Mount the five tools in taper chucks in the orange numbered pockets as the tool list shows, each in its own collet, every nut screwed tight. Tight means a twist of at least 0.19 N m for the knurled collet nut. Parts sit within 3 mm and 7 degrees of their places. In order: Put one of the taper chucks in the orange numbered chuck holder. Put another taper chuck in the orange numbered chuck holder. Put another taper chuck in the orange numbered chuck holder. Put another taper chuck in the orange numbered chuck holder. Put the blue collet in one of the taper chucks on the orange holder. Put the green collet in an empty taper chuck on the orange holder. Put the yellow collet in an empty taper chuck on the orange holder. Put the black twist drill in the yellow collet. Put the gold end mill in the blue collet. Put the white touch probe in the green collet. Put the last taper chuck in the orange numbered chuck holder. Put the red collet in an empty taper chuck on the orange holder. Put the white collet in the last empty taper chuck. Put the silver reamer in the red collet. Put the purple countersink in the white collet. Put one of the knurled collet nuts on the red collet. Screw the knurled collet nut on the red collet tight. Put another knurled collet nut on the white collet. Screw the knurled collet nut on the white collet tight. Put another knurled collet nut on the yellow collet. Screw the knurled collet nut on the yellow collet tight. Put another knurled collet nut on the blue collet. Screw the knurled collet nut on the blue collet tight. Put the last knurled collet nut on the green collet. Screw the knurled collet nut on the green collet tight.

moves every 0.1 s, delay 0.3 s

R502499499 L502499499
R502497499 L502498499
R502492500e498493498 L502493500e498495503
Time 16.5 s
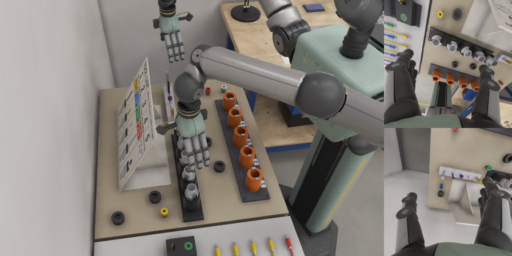C548 R480704542500600500540500409126t500425645i523574647m500574647r477574647e548624571 L499703416499600500460500592126t500576645i523426647m500426647r477426647e569624385

R501486500e498487499 L502487500e498488502
R502481499e497481499 L502481500e498482502
R502477499e498478498 L502477499e498480503
R502471500e499475496 L502472499e499477505
R502472500e499476496 L502473499e500478505
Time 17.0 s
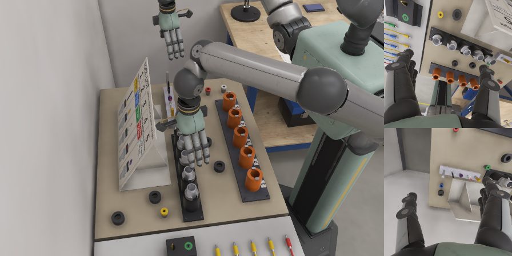C548 R480700542500600500540500409126t500425645i523574647m500574647r477574647e548621571 L499699416500600500460500592126t500576645i523426647m500426647r477426647e569621385

R502477499e498479497 L502477499e499481504
R501481499e497481498 L502481500e498483503
R501481500e497481499 L501481500e498483502
R502479500e498480499 L501480499e498481502
R502478499e498479499 L502478499e498480502
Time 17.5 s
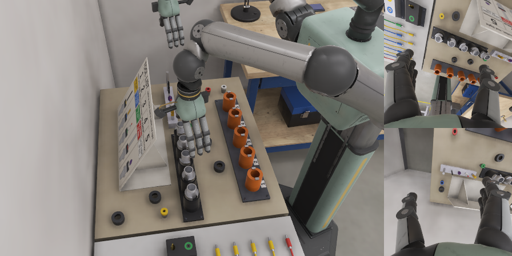C548 R480686542500600500541500409126t500425645i523574647m500574647r477574647e548609571 L499686416499600500460500592126t500576645i523426647m500426647r477426647e569609386

R502478499e497479498 L503479499e498480502
R502477499e498479498 L503478500e498480502
R502478500e498479498 L502478500e498480503
R502478500e498479498 L502479499e498481503
R502478499e498479498 L502479499e498481503
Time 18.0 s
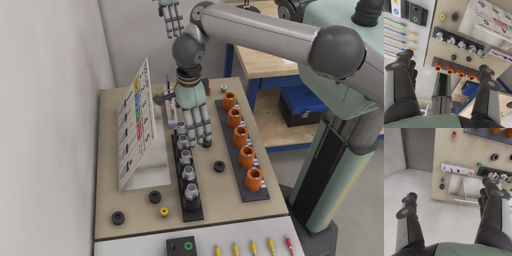C548 R480675542500600500540500409126t500425645i523574647m500574647r477574647e548598571 L499675416500600500460500592126t500576645i523426647m500426647r477426647e569597386

R502480499e498480498 L502480499e498481502
R502484499e497482500 L502484499e497483501
R502489500e496487500 L502489499e497489500
hold
hold
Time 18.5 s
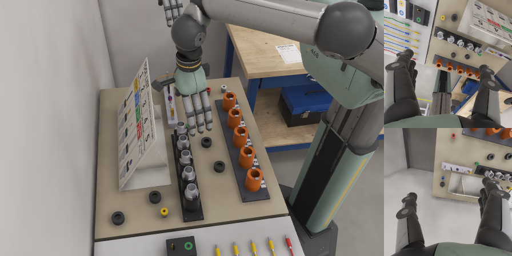C548 R480664542500600500540500409126t500425645i523574647m500574647r477574647e548586571 L499663416500600500460500592126t500576645i523426647m500426647r477426647e569586386

hold
hold
hold
hold
hold
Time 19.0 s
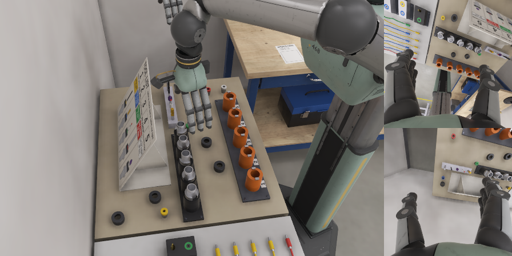C548 R480663543500600500540500409126t500425645i523574647m500574647r477574647e548583571 L499662416500600500460500592126t500576645i523426647m500426647r477426647e569583385

R503499501500501500500
R503500503499502500500
R504500506499502501500
R505501508499503501500
R506502509498504500500e504503505
R507504509498505500500e505502505
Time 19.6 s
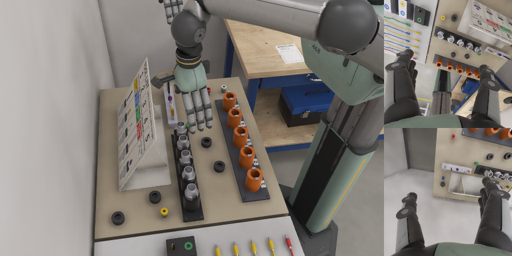C548 R480663543500600499539499408126t500425645i523574647m500574647r477574647e548584572 L499662416500600500460500592126t500576645i523426647m500426647r477426647e569583385

R508505510498505500500e506506508
R509506510497505500500e507509510
R509508511496506500500e507510511
R509510510496506499500e507512512 L502499500
R510512509495506499500e506514512
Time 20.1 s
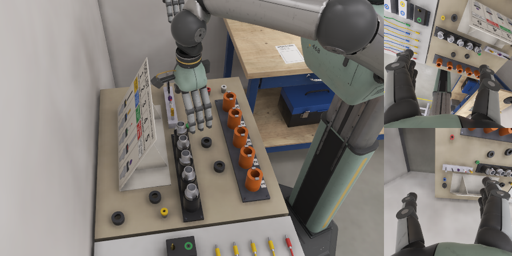C548 R483666549499600495531495405126t500425645i523574647m500574647r477574647e554588578 L499662416500600500460500592126t500576645i523426647m500426647r477426647e569583385

R511514507495506499500e507516512
R511516505495506499500
R512518502494506498500
R511519498494506498500
R511520494494505498500e502523510
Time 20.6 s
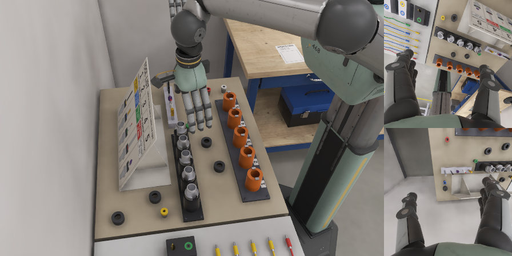C548 R487672553500599487521487403126t500425645i523574647m500574647r477574647e558594584 L499662416500600500460500592126t500576645i523426647m500426647r477426647e569583385

R511522490493504497500e500527510
R509522486493503497500e497528508
R508522482493502497500e495528506
R508522478493501497500e493529504
R508521473493500496500e489530502
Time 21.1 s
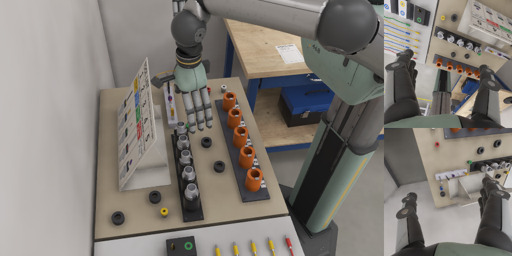C548 R492683551502597474511474404126t500425645i523574647m500574647r477574647e561606591 L499662416500600500460500592126t500576645i523426647m500426647r477426647e569583385

R507518470494499497500e488527500
R506516467494498497500e486525498
R506515464495497497500e482525495
R506512463496497497500e480523493
R506510462496496498500
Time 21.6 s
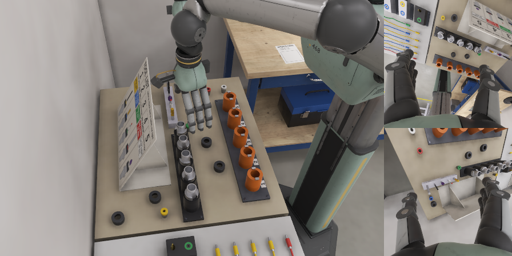C548 R495696536508592461507461408126t500425645i523574647m500574647r477574647e557623593 L499662416500600500460500592126t500576645i523426647m500426647r477426647e569583385

R505507462497495498500
R506505463498494499500e476514487 Le498501504
R505502464499494500500e477508487
R505500463500493500500e475504484
R506500467502493500500e475500483
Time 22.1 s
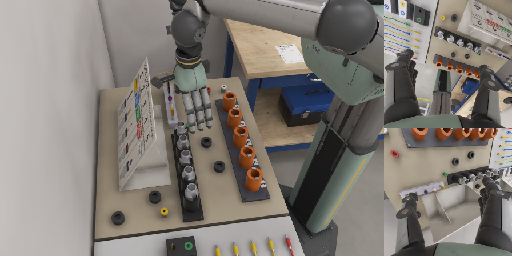C548 R497702518516588456512454412126t500425645i523574647m500574647r477574647e548632589 L499662416500600500460500592126t500576645i523426647m500426647r477426647e569583385

R505498472503493501500e477496483
R505496475503494502500e479493484
R505495478504494502500e480491483
R504495482505494503500e482487481
R502494485506495504500e483484484
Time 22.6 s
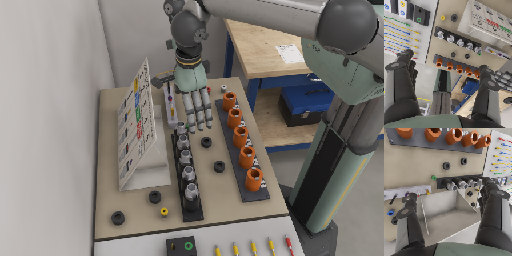C548 R499703499521590461524457413126t500425645i523574647m500574647r477574647e534632579 L499662416500600500460500592126t500576645i523426647m500426647r477426647e569582385

R501493488506496504500e485482482
R501493492506496504500e488482485
R500493495507497504500e489481485
R498493497507497504500e490480485
R498492500507498505500e493479486
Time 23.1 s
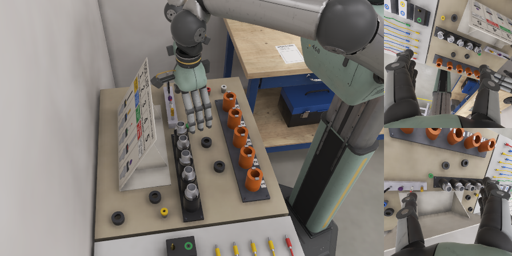C548 R500701491519594471534466412126t500425645i523574647m500574647r477574647e527626572 L499662416500600500460500592126t500576645i523426647m500426647r477426647e569582385

R498492502507499505500e495479488
R497492503506499505500e497480490
R496492504506499504500e497483490
R496492505506500504500e498482490
R497492505505500504500e500482491
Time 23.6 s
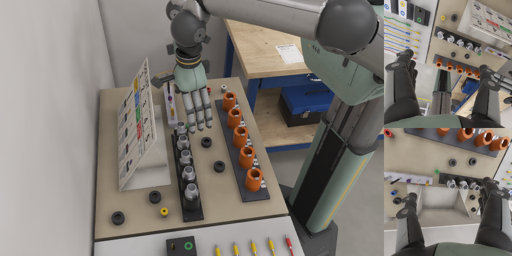C548 R498697491512598485540481410126t500425645i523574647m500574647r477574647e523615566 L499662416500600500460500592126t500576645i523426647m500426647r477426647e569582385

R497492505505500504500e500485493
R498493505504500504500e500487492
R498494505504501503500e501487495
R499495504503501502500e500491495
R499495503502500502500e500494496
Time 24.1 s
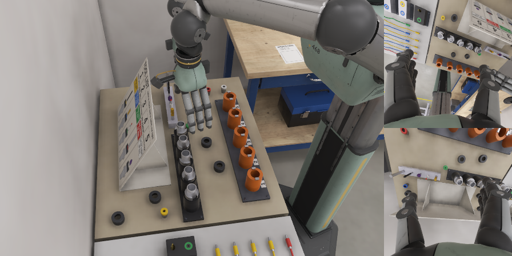C548 R495693494505600495541493409126t500425645i523574647m500574647r477574647e523605562 L499662416500600500460500592126t500576645i523426647m500426647r477426647e569583385

R500497502e500495496
R501498501501500501500
R501498500
hold
hold
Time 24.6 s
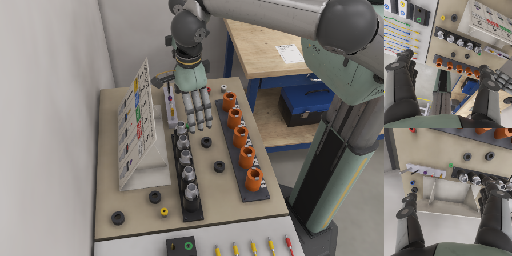C548 R493691496501600499541499409126t500425645i523574647m500574647r477574647e524601561 L499662416500600500460500592126t500576645i523426647m500426647r477426647e569583385

hold
hold
R503499499
R504498499
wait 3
B500498496
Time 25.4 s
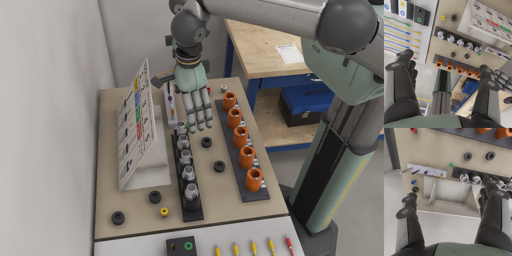C548 R493691496500600500541500409126t500425645i523574647m500574647r477574647e524600560 L499662416500600500460500592126t500576645i523426647m500426647r477426647e569582385

B500491482
B501482465
B501476453
B501475450
B500479459
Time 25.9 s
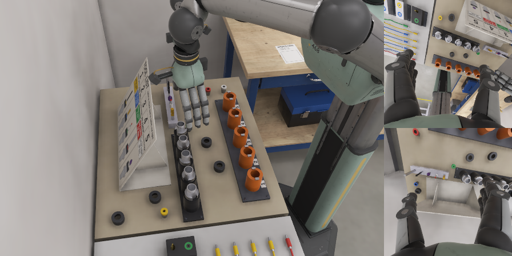C548 R494690502500600501537501407126t500425645i523574647m500574647r477574647e526600564 L496662421499600500464499593126t500576645i523426647m500426647r477426647e566583388

B500488477
hold
hold
hold
hold
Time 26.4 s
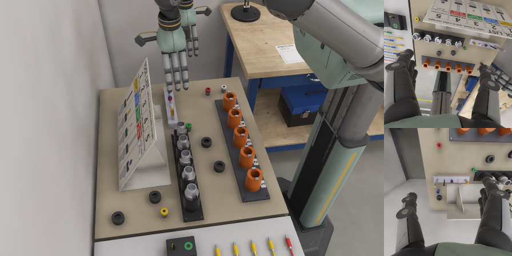C548 R496692534500600499524499403126t500425645i523574647m500574647r477574647e537600589 L487662454500600498477502597126t500576645i523426647m500426647r477426647e551582408

hold
hold
hold
hold
hold
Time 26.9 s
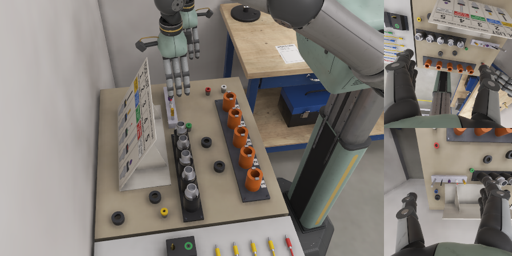C548 R496691530500600500524500403126t500425645i523574647m500574647r477574647e537600588 L487662449500600500476500597126t500576645i523426647m500426647r477426647e551583408

R502498496 L502499495
L502500499i500498499r500498499
Li500490495r500490495
Li500486493r500486493
Li500480489r500480489
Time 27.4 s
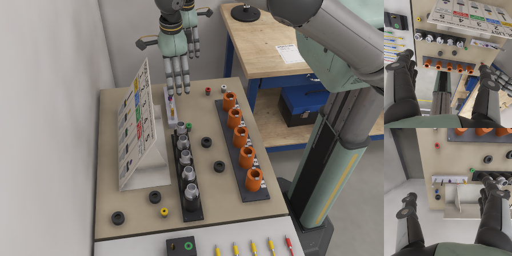C548 R496691530500600500525500403126t500425645i523574647m500574647r477574647e537600588 L488662449499600500476500597126t500576645i523426646m500426647r477426646e551583408

Li500484491r500484491
L502499497i500487491r500487491
Li500491492r500491492
hold
hold
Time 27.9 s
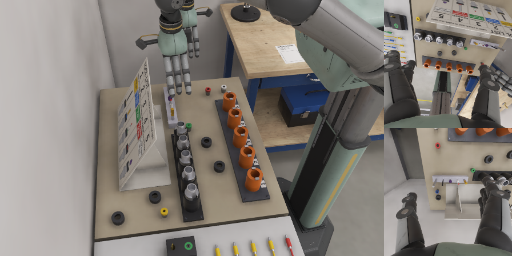C548 R496691531500600500524500403126t500425645i523574647m500574647r477574647e538600589 L488662451500600500477500597126t500576645i523405635m500426647r477405635e551583408

R502498502500497500500 L503502498500498500500t500496500m500504500
R502495503500492500500 L505505494500495500500t500493500m500507500
R502495504500487500500 L508510489499491500500t500490500m500510500e501501490
R502499506500484500500 L510516484499487500500t500489500m500511500e502500487
R503505510500477501500 L512520481500484500500t500490500m500511500e502502483
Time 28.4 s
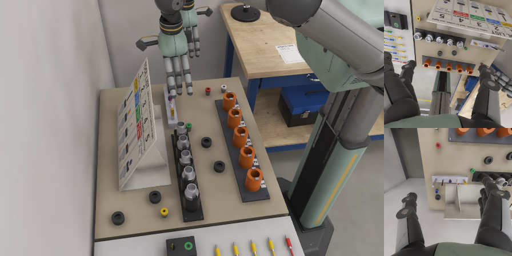C548 R496691531500600500528500404126t500425645i523574647m500574647r477574647e538600589 L488663450500600500474500597126t500574645i523398629m500428647r477398629e551583408

R504510514500468501500 L513523479500481500500t500492500m500511500e500507478
R504512517500462500500 L513525478499481499500t500494500m500511500
R504513519500458500500 L512526478499481499500t500495500m500511500
R504514520500455500500e508509510 L510527478499481500500t500494499m500511500
R504514520500454501500e508507508 L510528479499481500500t500493499m500511500
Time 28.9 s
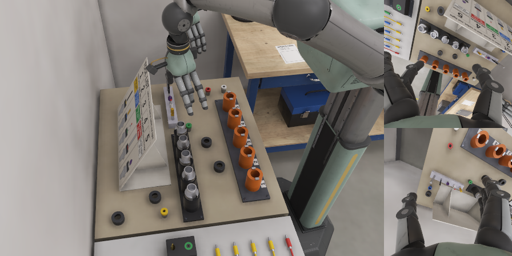C548 R497694538500600500573500432126t500425645i523574647m500574647r477574647e542604594 L493675439501600498445502583095t500559646i523398629m500446647r477398629e552585395

R504512518500458501500 L510528479500482499500t500492499m500511500
R504511516500463501500e506514509 L509528479500482499500t500491500m500512500
R503508512500471500500e504515508 L508529479499483499500t500491500m500510500
R502505508500481500500 L506530479499483500500t500491500m500505500
R501503504500489501500 L505531479500483500500t500491500m500503500
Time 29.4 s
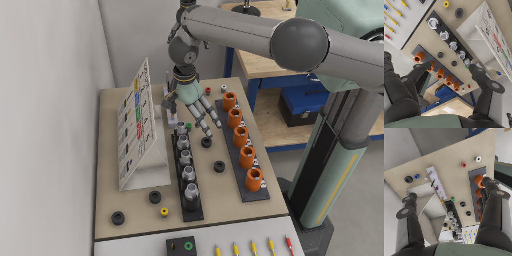C548 R498702549500600499600500505126t500425645i523574647m500574647r477574647e547610600 L498691428503600498419503558070t500550645i523398629m500462647r477398629e551595383

L506531479500483500500t500491500
L506531479500484499500t500490500
R502498499 L505531480500484499500t500497500i500500501m500507499r500500501
L503532481500485500500t500489498i500502502m500520495r500502502
L503533481499485500500t500498500i500500501m500500499r500500501
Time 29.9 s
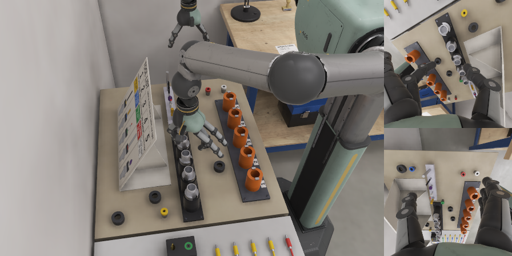C548 R499704551500600499597500524126t500425645i523574647m500574647r477574647e548613602 L500706418504600498405504532054t500540645i523398629m500468647r477398629e551604375

L502531482500485500500t500496500m500500499
L502529482500486500500t500500501m500489502
L502525484500488500500
L502521487500491500500
L502515490500493500500
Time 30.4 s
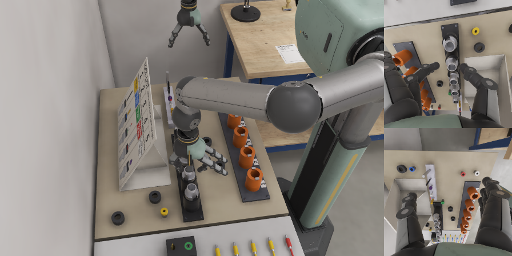C548 R499703552500600499597500524126t500425645i523574647m500574647r477574647e548613602 L501724408506600500400506504041t500533645i523397629m500475645r477397629e551617369

L502509494500495500500
L502505497
hold
hold
hold
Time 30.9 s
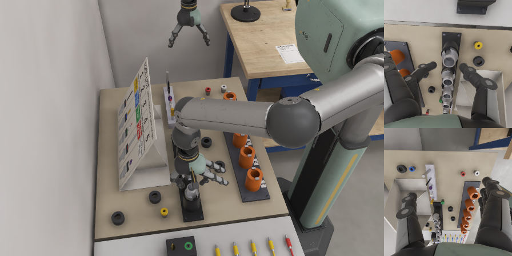C548 R499703551500600499597500524126t500425645i523574647m500574647r477574647e549613602 L501733403506600501401506489046t500533645i523397629m500469646r477397629e551624366

hold
L501499499
hold
R502499500
L502498500
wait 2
L501501499
L502510500
L502519502t500498499m500501500
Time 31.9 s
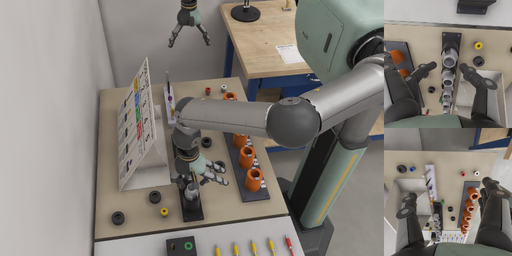C548 R499703552500600499597500524126t500425645i523574647m500574647r477574647e549613602 L501733403506600501401506489046t500533645i523397629m500469646r477397629e551624366

L502520502t500494499m500505500
R501499500 L502515500t500491499m500508500
L502509499t500489500m500511500
Lt500489500m500511500
Lt500499500m500502500
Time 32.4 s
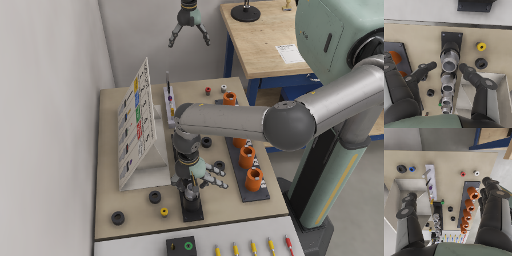C548 R499703552500600499597500524126t500425645i523574647m500574647r477574647e549613602 L501740403506600501401506489043t500531645i523397629m500470646r477397629e550629368

Lt500492497i500503502m500512495r500503502
Lt500483492i500506505m500526487r500506505
Lt500476489i500506505m500534482r500506505
Li500506505m500532483r500506505
Lt500474489i500506505m500534482r500506505
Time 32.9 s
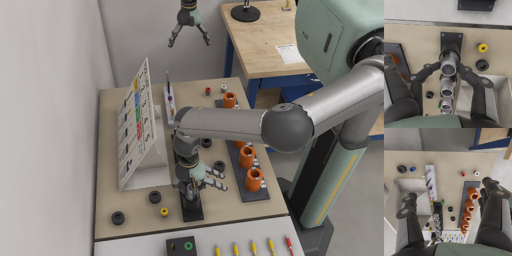C548 R499703552500600499597500524126t500425645i523574647m500574647r477574647e549613602 L501742403506600501401506489027t500524645i523399631m500480646r477399631e550630368

Li500507505r500507505
Li500507504r500507504
L502497499i500506504r500507504
L502487499i500507504r500507504
L502476500i500507504r500507504
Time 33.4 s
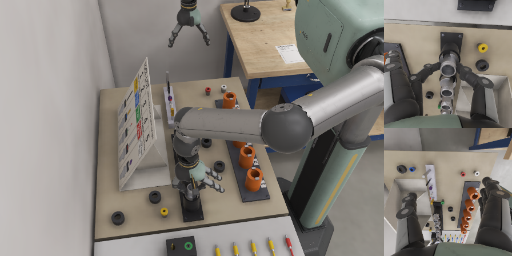C548 R499703552500600499597500524126t500425645i523574647m500574647r477574647e549613602 L501742403506600501401506489024t500523644i523408638m500481645r477408638e550630368

L501466500i500505503m500535482r500507504
L501460500t500476490i500504502
L502459501
L505462503
L513471510500502500500i500502501r500502500
